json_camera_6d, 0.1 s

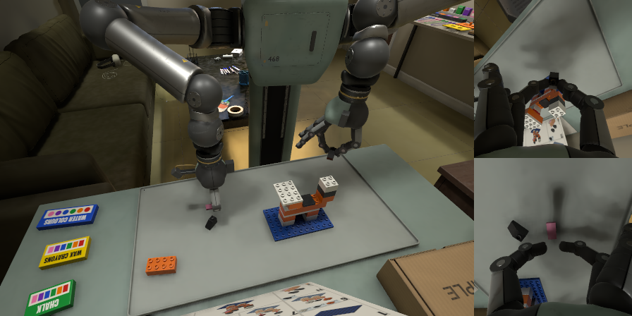R -61 116 679, 3 76 64, -19 -63 75, 17, tips 0 -18 129, 23 103 129, 0 17 131, -23 101 130. L 248 -23 636, -3 75 67, 88 33 -34, 9, tips 0 15 144, 23 -89 140, 0 -12 146, -23 -82 144. Base. Camera 560, -3 -76 -65
{"right": {"position": [-0.061, 0.116, 0.679], "rotation": [-0.981, 0.146, -0.130, -0.194, -0.629, 0.753], "gripper": 0.017, "thumb": [0.000, -0.018, 0.129], "index": [0.023, 0.103, 0.129], "middle": [0.000, 0.017, 0.131], "ring": [-0.023, 0.101, 0.130]}, "left": {"position": [0.248, -0.023, 0.636], "rotation": [0.470, -0.578, 0.667, 0.882, 0.330, -0.336], "gripper": 0.009, "thumb": [0.000, 0.015, 0.144], "index": [0.023, -0.089, 0.140], "middle": [0.000, -0.012, 0.146], "ring": [-0.023, -0.082, 0.144]}, "base": [0.000, 0.000, 0.000]}

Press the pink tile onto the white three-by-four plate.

{"right": {"position": [-0.070, 0.126, 0.685], "rotation": [-0.983, 0.132, -0.131, -0.185, -0.630, 0.754], "gripper": 0.010, "thumb": [0.000, -0.015, 0.129], "index": [0.023, 0.103, 0.129], "middle": [0.000, 0.012, 0.131], "ring": [-0.023, 0.103, 0.129]}, "left": {"position": [0.248, -0.023, 0.636], "rotation": [0.470, -0.578, 0.667, 0.882, 0.330, -0.336], "gripper": 0.000, "thumb": [0.000, -0.009, 0.133], "index": [0.023, -0.089, 0.140], "middle": [0.000, 0.026, 0.120], "ring": [-0.023, -0.082, 0.144]}, "base": [0.000, 0.000, 0.000]}
